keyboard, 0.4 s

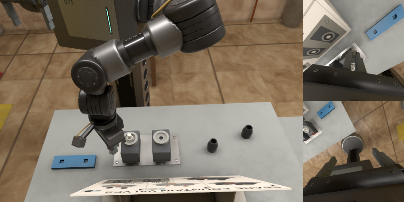R -372 362 668, 0 100 0, -96 0 28, 110. L -142 618 388, 0 100 0, -62 0 79, 12. Base. Camera 1581, -3 73 68, 100 4 0

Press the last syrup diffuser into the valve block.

L> d91 r12 w29 x12
